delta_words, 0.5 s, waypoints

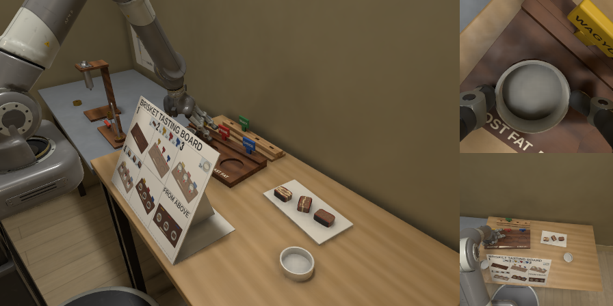R -177 597 1080, 8 97 21, 99 -4 -17, 75, tips 0 -54 176, 30 108 170, 0 44 178, -30 98 176. Base. Camera 651, -1 54 84, 100 1 0

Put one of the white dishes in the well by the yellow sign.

R down 2 close 15t500502500i500500500m500497500r500500500 B500500500
